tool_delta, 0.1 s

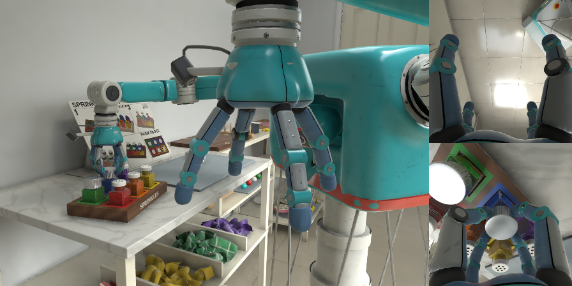R -293 245 885, 0 100 0, 26 0 97, 39, tips 0 -25 123, 27 0 123, 0 27 123, -25 0 123. L 44 96 297, 0 100 0, -27 0 96, 126, tips 0 73 123, 73 0 123, 0 -73 123, -73 0 123. Base. Camera 335, 0 18 98, 100 -1 0

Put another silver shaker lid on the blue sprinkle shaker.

R500500500500500464506t500496500i504500500m500504500r497500500 L500500500 B500500500
